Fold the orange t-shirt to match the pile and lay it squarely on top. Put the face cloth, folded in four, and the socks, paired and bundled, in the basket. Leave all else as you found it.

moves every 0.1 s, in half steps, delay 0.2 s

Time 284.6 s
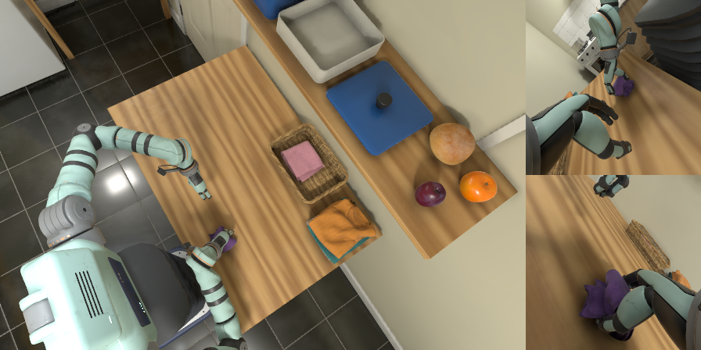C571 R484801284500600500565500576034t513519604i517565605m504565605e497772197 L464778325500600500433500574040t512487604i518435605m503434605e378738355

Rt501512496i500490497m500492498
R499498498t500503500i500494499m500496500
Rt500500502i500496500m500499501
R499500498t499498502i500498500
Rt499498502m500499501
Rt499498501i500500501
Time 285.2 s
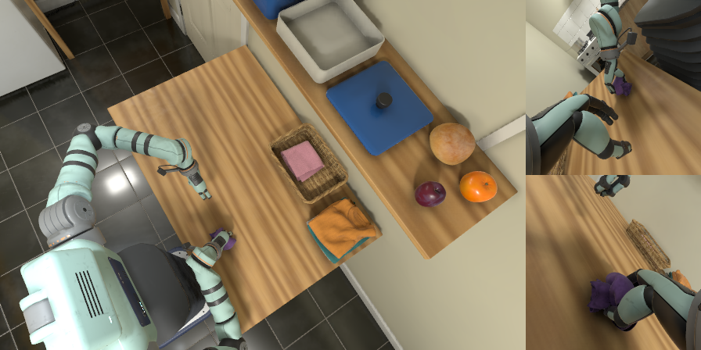C571 R484801284500600500565500576008t514533601i517553604m503555604e497772197 L464778325500600500433500574040t512487604i518435605m503434605e378738355

Rt500498501
R500500497t500497501i500501501m500500501
R500500497t500495501i500503501m500501501
Rt500493501i500505501m500503501
Rt499492501
R500500497t499493500i501505500m500503500
Rt499494500i501505500m500503500
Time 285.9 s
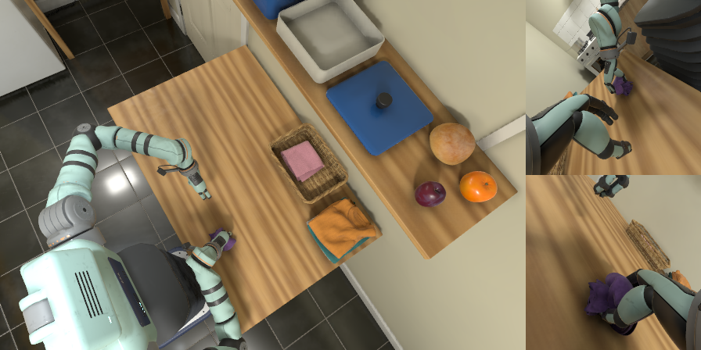C571 R484801284500600500565500576017t513526604i517554605m504556605e497772197 L463778325500600500433500574040t512487604i518435605m503434605e378738355

Rt500495500
Rt500496501
R497498497
Rt500502500i500499500m500499500
R500500497t501509498i499495499m500497499
R500500497t501514497i499491498m500495499
Rt501512497
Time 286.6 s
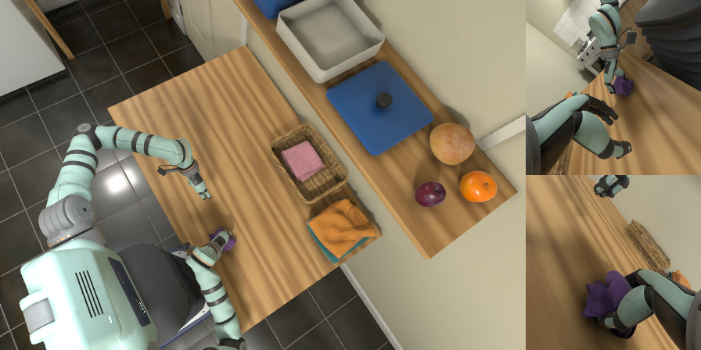C571 R484801284500600500565500576027t512520604i518559605m503559605e497772197 L464779325500600500433500574040t512487604i518435605m503434605e378738355

Rt500506499i500497500
Rt500500501
Rt500498501i500501501
Rt500498501m500500501
Rm500499501
Rt500498500m500500501
Rt500497501i500501501
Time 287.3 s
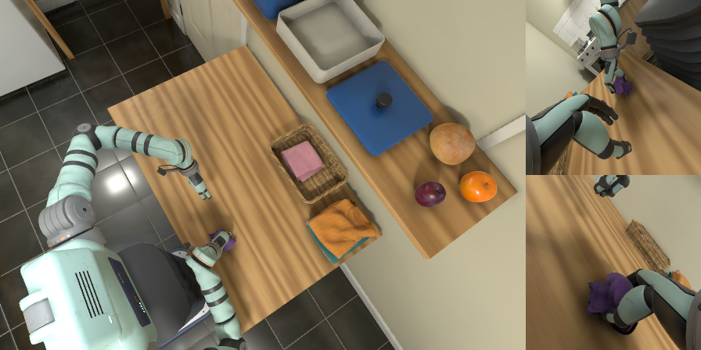C571 R484801283500600500565500576013t513528604i517553605m504554605e497772197 L463778325500600500433500574040t512487604i518435605m503434605e378738355

hold
Rt500498501
hold
Rt500498500i501501500
hold
Rt499498501
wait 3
R500486497
R500472497499502498500i499500500
R500466500
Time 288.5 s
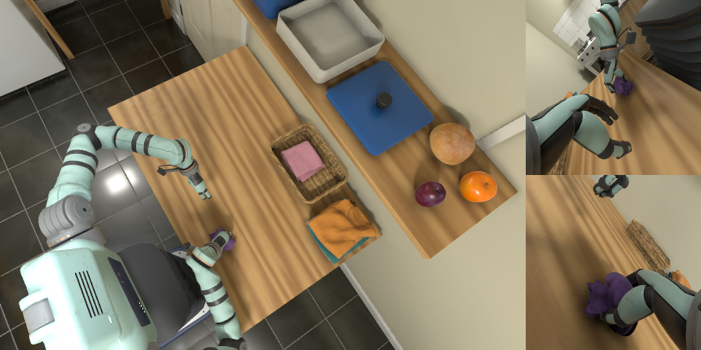C571 R484801283500600500565500576017t513524605i518554605m504554605e497772197 L464779325500600500433500574040t512487604i518435605m503434605e378738355

R500466500t500500499
R503466500
R506466501
R508466504t500501500
R508470504e507492512
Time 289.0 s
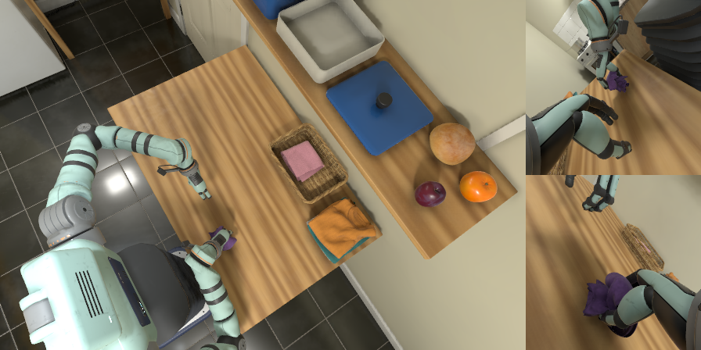C571 R485792284500600500565500576018t512523605i517555605m504554605e495772200 L464778325500600500433500574040t512487604i518435605m503434605e378738355

R504482499
Rt500501500
R499496498
Rt501501500
hold
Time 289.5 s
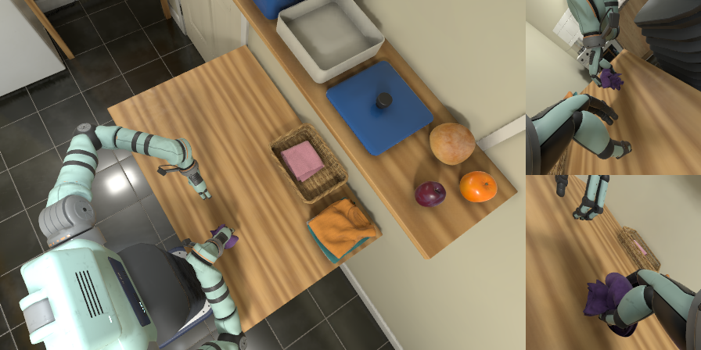C571 R486788285500600500565500576018t512524605i517555605m504554605e496771202 L464779325500600500433500574040t512487604i518435605m503434605e378738355

Rt501501499
Rt500501499
R507486502t500503500i500499500m500499500
R522462511500502500500t500507499i500496499m500497499
R535446518502504499500t501514496i500491497m500495498
R540444524t502521492i500486495m500492497
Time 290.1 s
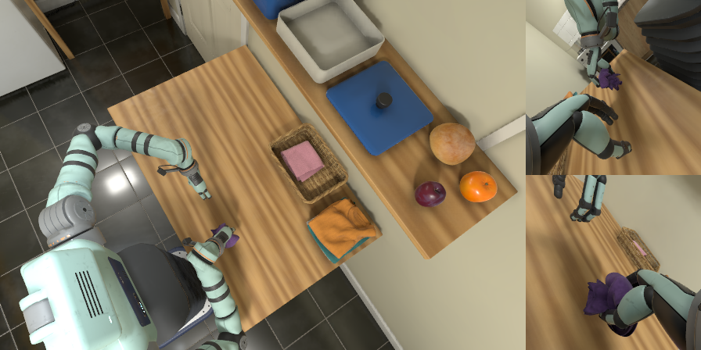C571 R487785286500600500565500576016t513526604i517554605m504554605e496771203 L464778325500600500433500574040t512487604i518435605m503434605e378738355

R544446526500504500500e525470534
R547450526t501514494m500495498
R549454530503504500500t501513495i499491497
R551456531503504500500t501511496i499492498m500496499
R552460530502504499500
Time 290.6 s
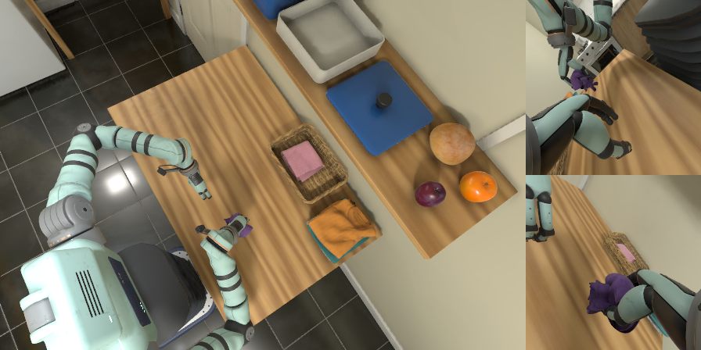C571 R501771294500600500568500573005t513532603i518550604m503550604e502762214 L464779325500600500433500574040t512487604i518435605m503434605e378738355

R554464531t501509497i499493498
R556468534502504499500t501507498i500494498m500497499
R557472536502506499500t500505499i500496499
R557476536t500504499i500497499m500498499
R559480535502502499500t500503500i500498500m501499500
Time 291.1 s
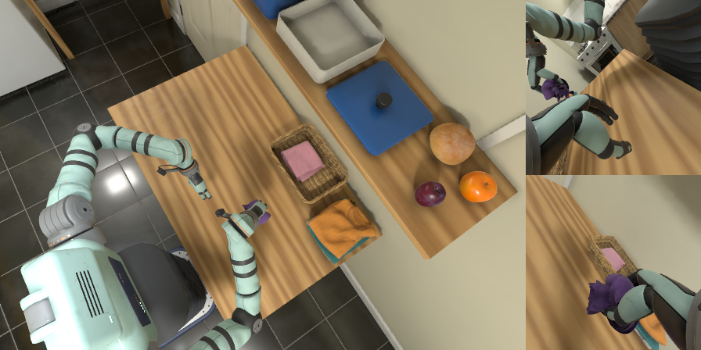C571 R515763304499600500571500571006t513531603i518550605m503550605e507754220 L464779325500600500432500574040t512487604i518435605m503434605e378738355

R559484535502504499500t500502500
R560488536t500501500i500499500e520444522
R560490536502502499500e522436521
R562490535502504499500e509444527
R548494528t500501500
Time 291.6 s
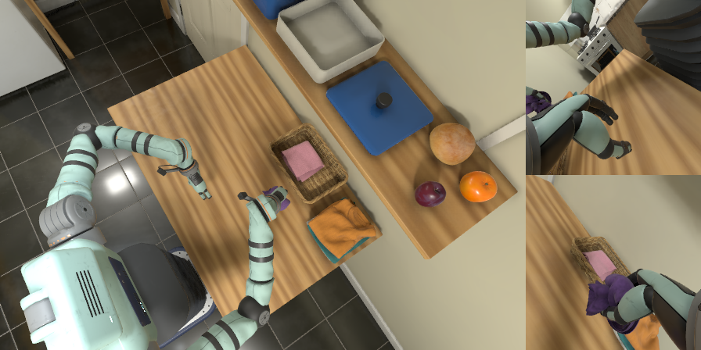C571 R531759315499600500573501569008t513529604i518551605m504551605e511741227 L464778325500600500432500574040t512487604i518435605m503434605e378738355

R523496512
Ri500499500
hold
hold
R500498497
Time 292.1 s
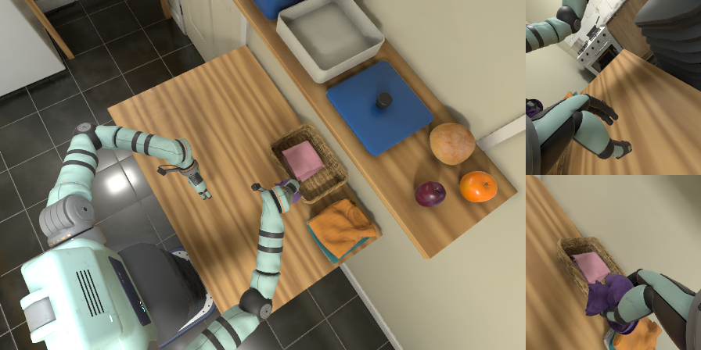C571 R539758320499600500574500568009t513528605i518551605m504550605e512732232 L464779325500600500433500574040t512487604i518435605m503434605e378738355

R500498497
R501496494 B500502500
R501496492t500501500 B500503500
R501496492 B501504500
R503496487 B501505500
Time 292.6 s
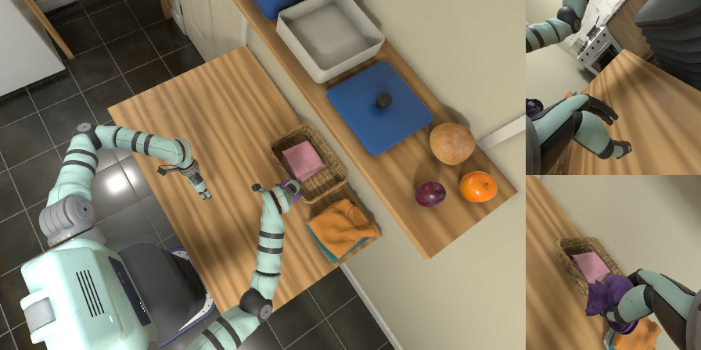C571 R540758320500600500574500568009t513528605i518551606m504550605e512733232 L463778325500600500433500574040t512487604i518435605m503434605e378738356

R506498485 B501507500
R506498482 B501508500
R505496481 B501509500
R508496478 B501510500
R508496478 B501511500
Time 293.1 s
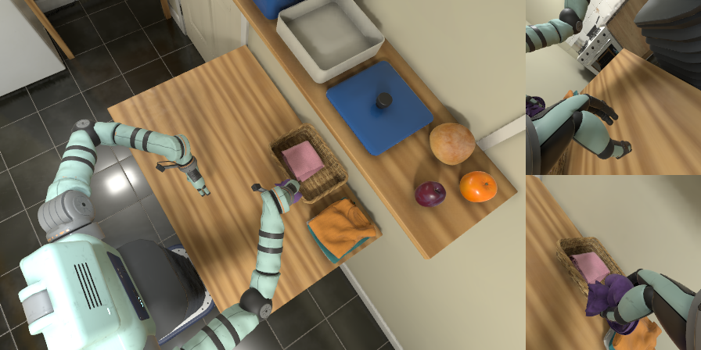C571 R539758320500600500574500568010t512528605i518551605m504550605e512734232 L462779329500600500433500574040t512487604i518435605m503434605e376738359

R508498475 B501511500
R510498474 B502512500
R511496473 B502514500
R513496472 B502515500
R510498471 B502515500
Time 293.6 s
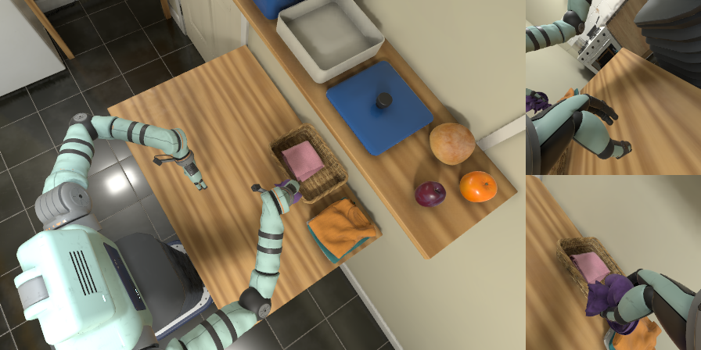C571 R540758320500600501574500568010t512528605i518551605m504550605e511736233 L459778335500600500433500574040t512487604i518435605m503434605e373738365

R512498470 B502515500
R513496469 B501515500
R514496466 B501516500
R514496466 B502517500
R513498469 B502517500
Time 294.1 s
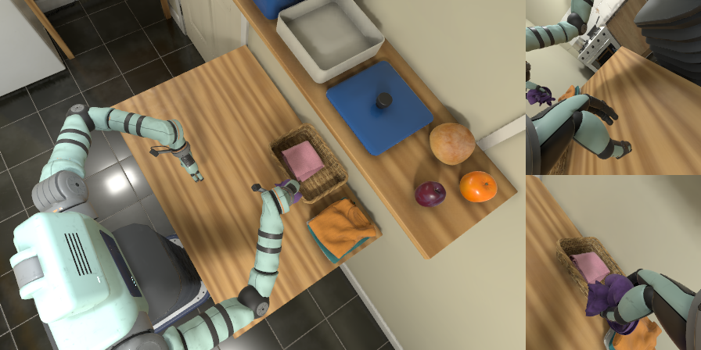C571 R540758320500600501574500568010t512528605i518551605m504550605e510738234 L455779342500600500433500574040t512487604i518435605m503434605e370738371

R513498469 B502516500
R512496467 B502516500
R514496466 B502516500
R513496469 B502516500
R513498469 B502516500
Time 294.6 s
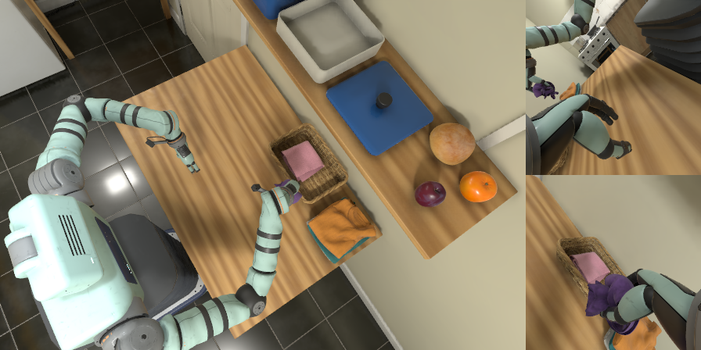C571 R539758320500600500574500568010t512528605i518551605m504550605e508740235 L451779350500600500433500574040t512487604i518435605m503434605e366738380

R512498470 B502516500
R511496473 B502515500
R511496473 B502514500
R512498470 B502513500
R511498473 B501513500
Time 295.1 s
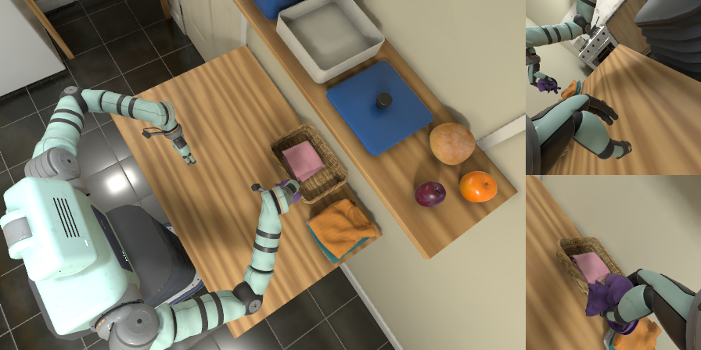C571 R539758320500600500574500568010t512528605i518551605m504550605e506741236 L447779358500600500433500574040t512487604i518435605m503434605e362738388

R510496477 B501512500
R505496478 B501511500
R506498479 B501510500
R508498481 B501509500
R507496484 B501508500
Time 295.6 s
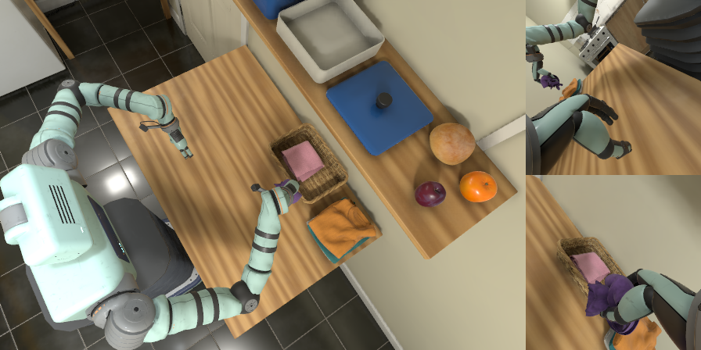C571 R539758320500600500574500568010t512528605i518551605m504550605e503742237 L444779364500600500433500574040t512487604i518435605m503434605e359738395

R506496485 B501507500
R504496486 B501505500
R502496490 B501504500
R501498492 B500503500
hold
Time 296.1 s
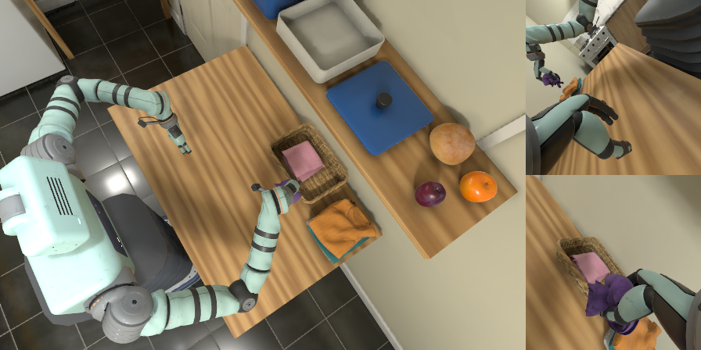C571 R539758320500600500574500568010t512528605i518551605m504550605e502742238 L443779367500600500433500574040t512487604i518435605m503434605e358738398

R499496496
hold
hold
R499498498
hold
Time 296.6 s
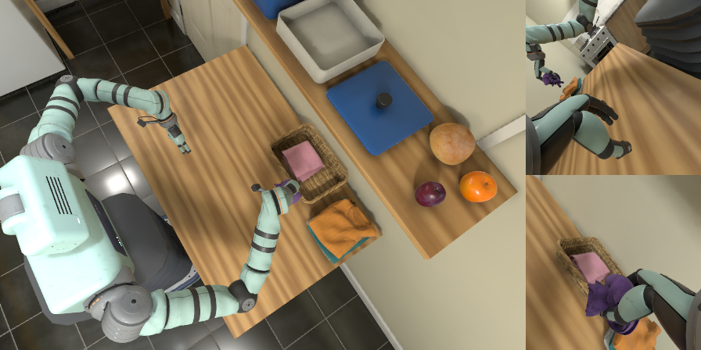C571 R539758320500600500574500568010t512528605i518551605m504550605e502742238 L443778368500600500433500574040t512487604i518435605m503434605e357738398

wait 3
R499496498 L499496498
R499494498e505504503 Le504504505
Re508510504 L499496498e505506506
Re509514505 Le505508509
Re512512506 Le505508509
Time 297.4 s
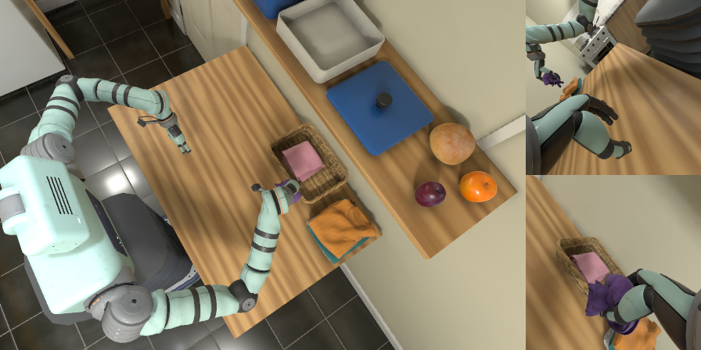C571 R539758320500600500574500568010t512528605i518551605m504550605e502742238 L443778368500600500433500574040t512487604i518435605m503434605e357738398

R497494497e515516506 L499494498e506510511
Re516518507 Le507512512
Re518520509 Le507512515
R499494498e520520509 Le507512515
Re522520511 Le507514515
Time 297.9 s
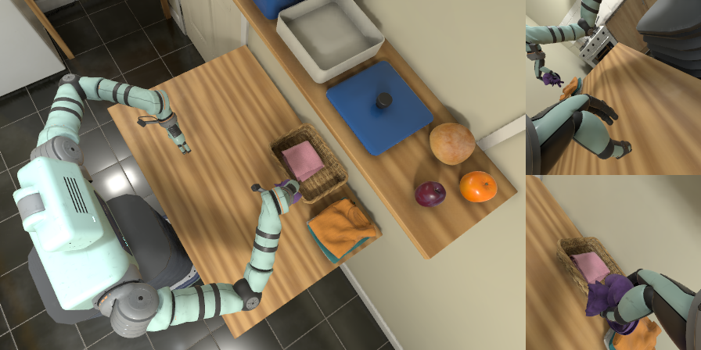C571 R539758320500600500574500568010t512528605i518551605m504550605e507748239 L443778368500600500433500574040t512487604i518435605m503434605e358741402

Re522520511 Le508514514
Re522520511 Le508514514
Re523518510 Le508512514
Re524518511 Le508512514
Re524518511 Le508514514
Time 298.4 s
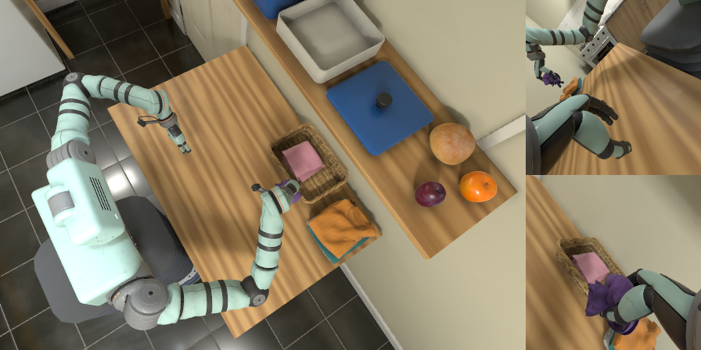C571 R539758320500600500574500568010t512528605i518551605m504550605e512752241 L443778368500600500432500574040t512487604i518435605m503434605e359744405

Re524516511 Le510514512
Re524516511 Le509514511
R497496497e524514511 Le509514511
Re524514511 Le509514508
Re523514512 L497498497e509516508
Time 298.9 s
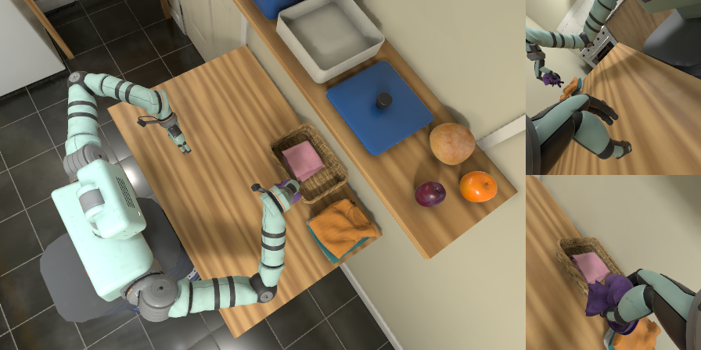C571 R539758320500600500574500568010t512528605i518551605m504550605e519757243 L443778368500600500432500574040t512487604i518435605m503434605e361747409

Re522512511 Le508516507
R499498498e516510507 L499498498e507514505
Re511508507 Le508512504
Re508508507 Le505512503
R497500497 L496500498
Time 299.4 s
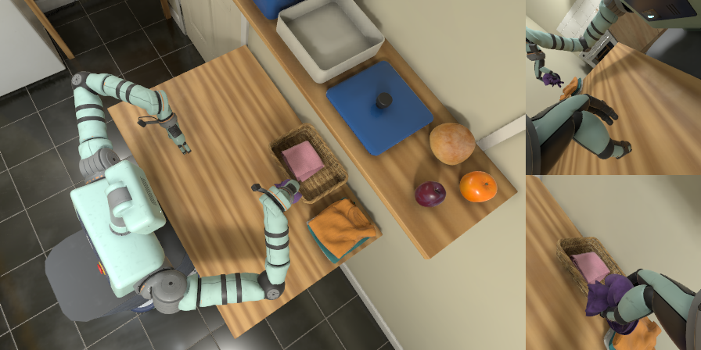C571 R540758320500600500574500568010t512528605i518551605m504550605e525760245 L443778368500600500432500574040t512487604i518435605m503434605e362749410

Re504508505 L497502500e505510503
hold
hold
hold
hold
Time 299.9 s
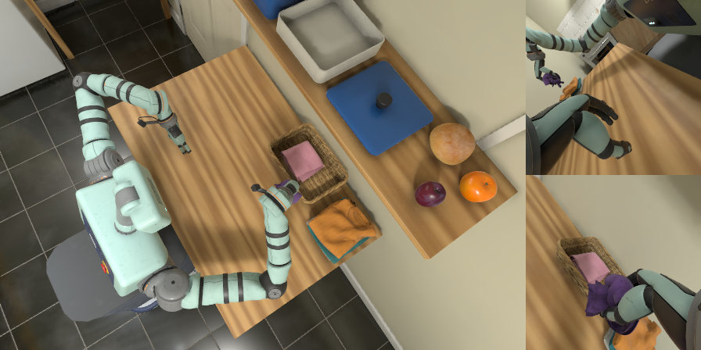C571 R539758320500600500574500568010t512528605i518551605m504550605e526760245 L443778367500600500433500574040t512487604i518435605m503434605e362751410

R527502517502502499500
R553506537502504499500
R561510544500504497500
R559512542502504496500e488524558
R558516540503506495500
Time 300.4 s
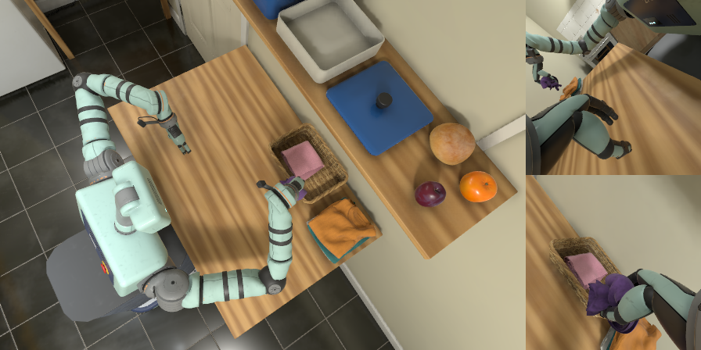C571 R545759324500600501575500567010t512528605i518551605m504550605e526762250 L443778367500600500432500574040t512487604i518435605m503434605e362751410

R558520540503506495500
R555526540503506495500
R553532540502506496500
R550540537502506496500
R544544532503506495500
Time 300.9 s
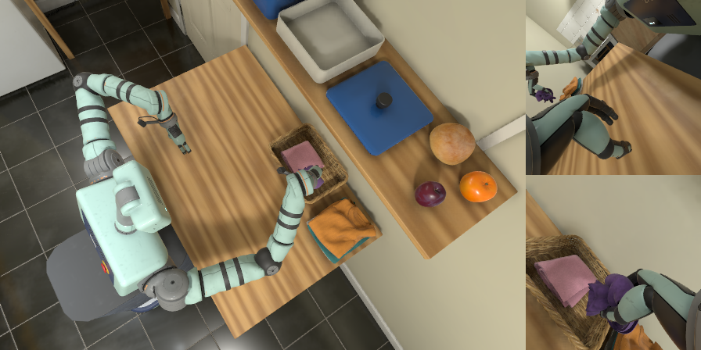C571 R562764336502600502578497563010t512528605i518551605m504550605e523764264 L443778368500600500433500574040t512487604i518435605m503434605e362751410

R527528517
hold
R499498498502502499500
hold
R497498497
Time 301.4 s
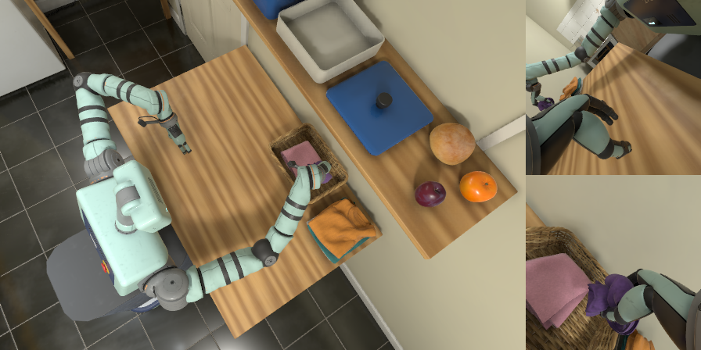C571 R571772343504600503580495560010t512528605i518551605m504550605e521765269 L443779368500600500433500574040t512487604i518435605m503434605e362751410

hold
hold
hold
hold
R501514502
R505530503
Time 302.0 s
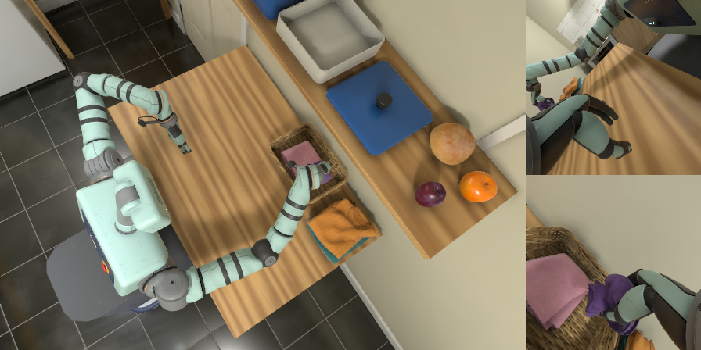C571 R571772343504600503580495559010t512528605i518551605m504550605e520765269 L443779368500600500433500574040t512487604i518435605m503434605e362751410

R505536503498502501500
R505536503
R504534502
R504536499
R503538497500500503500
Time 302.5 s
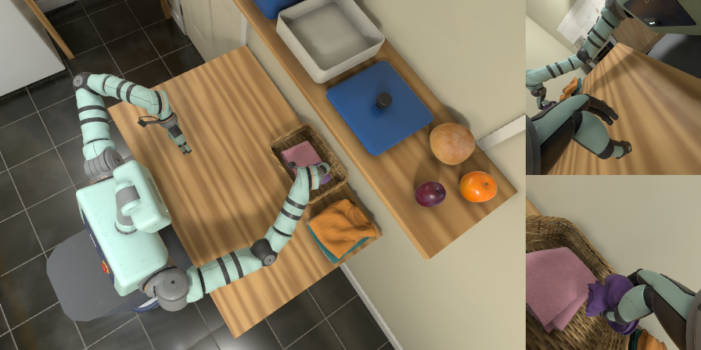C571 R573782345504600502581496558010t512528605i518551605m504550605e520769270 L443779368500600500433500574040t512487604i518435605m503434605e362751410

R505536496498502504500
R506536495498502504500
R505534493498500504500
R506532488
R506530485
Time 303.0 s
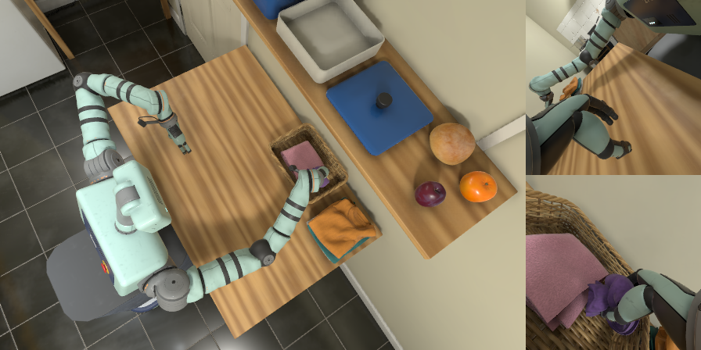C571 R575793344500600500581500558010t512528605i518551605m504550605e519773270 L443779368500600500433500574040t512487604i518435605m503434605e362751410

R504518489
R501502494
hold
hold
hold
hold
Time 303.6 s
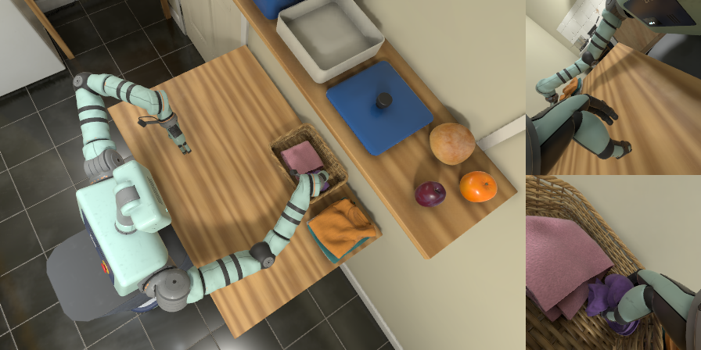C571 R576798343500600500581500558010t512528605i518551605m504550605e519775268 L443779368500600500433500574040t512487604i518435605m503434605e362751410

R499498498
R499500496t500500499i500501500m499500500
R499500496t500494499i500506500m499506500
R499500496t500498500i500501500m500502500
Rt500493500i500506500m500507500
R497498497t501497500i500502500m500503500
Rt501493500i500507500m500508500
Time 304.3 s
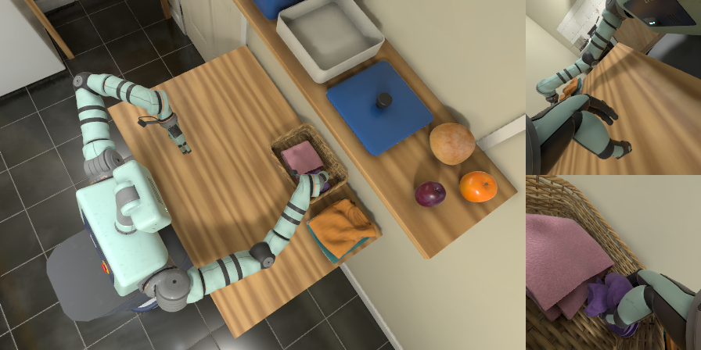C571 R576798342500600500581500558017t512525604i518554606m503554605e519776268 L443779368500600500433500574040t512487604i518435605m503434605e362751410

Rt500493500i500508500m500508500
hold
Rt500496500
hold
hold
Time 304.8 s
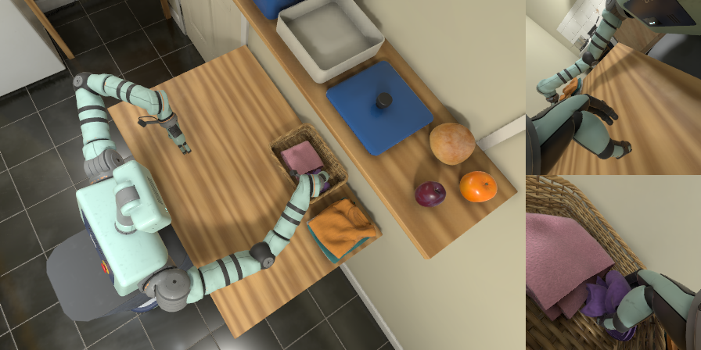C571 R576799342500600500581500558034t512516605i518563606m503563605e519776268 L443779368500600500433500574040t512487604i518435605m503434605e362751410

hold
Rt500498500i500502500m500502500
Rt500497500i500503500m500503500
Rt500497500
hold
Rt500498500i500502500m500502500
Rt500496500i500504500m500504500
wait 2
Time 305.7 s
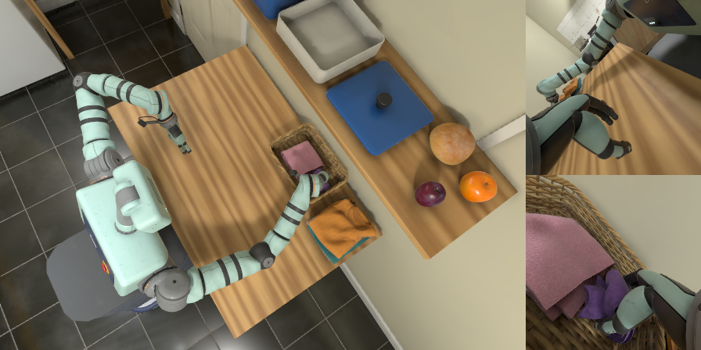C571 R576799342500600500581500558044t512511605i518568606m503568605e519776268 L443779368500600500433500574040t512487604i518435605m503434605e362751410

Rt500498500i500502500m500502500
Rt500496500i500504500m500504500
Rm500503500
hold
Rt500497500i500503500m500503500
Rt500496500i500503500m500504500
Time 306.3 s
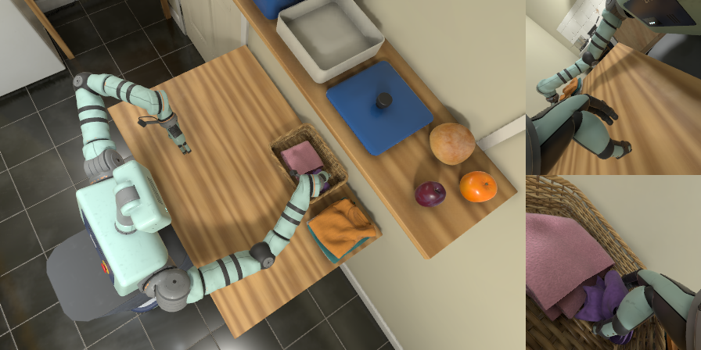C571 R576799342500600500581500558056t512505605i518574606m503574605e519776268 L443779368500600500433500574040t512487604i518435605m503434605e362751410

hold
hold
Rt500497500i500503500m500503500
Rt500496500i500504500m500503500
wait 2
Rt501497500i499503500m500504500
Ri499504500
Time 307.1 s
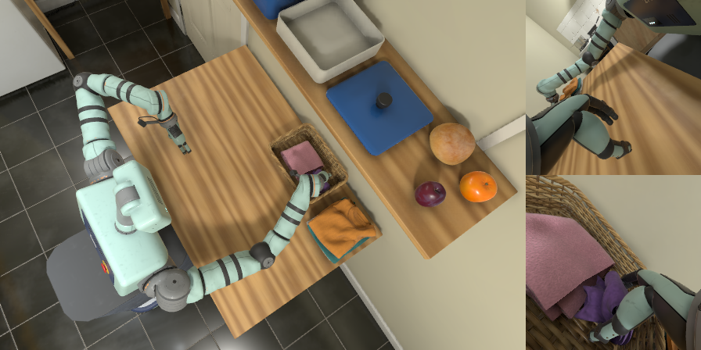C571 R576799342500600500581500558070t512497605i518581606m503580605e519776268 L443779368500600500433500574040t512487604i518435605m503434605e362751410

hold
Rt500499500
Ri500499500
hold
hold
R497476497498500501500
